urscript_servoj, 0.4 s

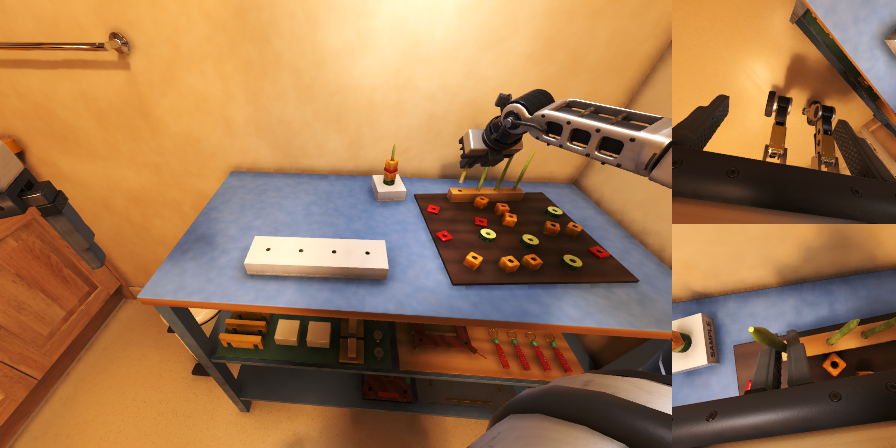R joints 80 82 -83 79 -108 52 28, 510 -606 942, 55 -26 -79, -43 -91 0, 8. L joints 109 45 -88 108 -72 100 -115, 397 169 1054, 0 0 -100, 0 -100 0, 110. Torso joints 376. Camera 116 -38 1258, 68 -34 -65, -44 -90 0
servoj([1.3982, 1.4376, -1.4477, 1.3788, -1.8778, 0.9156, 0.4855]) # right
rq_move(237) # right
servoj([1.9101, 0.7829, -1.5401, 1.8903, -1.2536, 1.7481, -2.0018]) # left
rq_move(0) # left
set_torso([0.376])

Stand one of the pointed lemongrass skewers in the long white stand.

servoj([1.4064, 1.4167, -1.4095, 1.6730, -2.0575, 1.0836, 0.8072]) # right
rq_move(239) # right
